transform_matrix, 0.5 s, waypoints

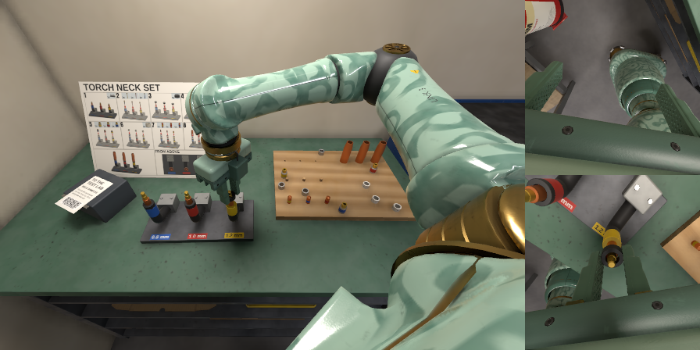R 444 -201 153, 0 0 -100, 25 -97 0, 24. L 383 290 299, 0 0 -100, 0 -100 0, 110. Base. Head -40 44. Camera 154 -53 516, 55 -46 -69, -64 -77 0
right matrix: 0.967 0.254 0.001 0.444 0.254 -0.967 -0.001 -0.201 0.001 0.001 -1.000 0.153; gripper: 0.024
left matrix: 1.000 0.001 0.000 0.383 0.001 -1.000 -0.001 0.290 0.000 0.001 -1.000 0.299; gripper: 0.110
base: 0.000 0.000 0.000
head: -0.698 0.766

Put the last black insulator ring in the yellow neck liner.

right matrix: 0.967 0.254 0.001 0.444 0.254 -0.967 -0.001 -0.200 0.001 0.002 -1.000 0.138; gripper: 0.000
left matrix: 1.000 0.001 0.000 0.383 0.001 -1.000 -0.001 0.290 0.000 0.001 -1.000 0.298
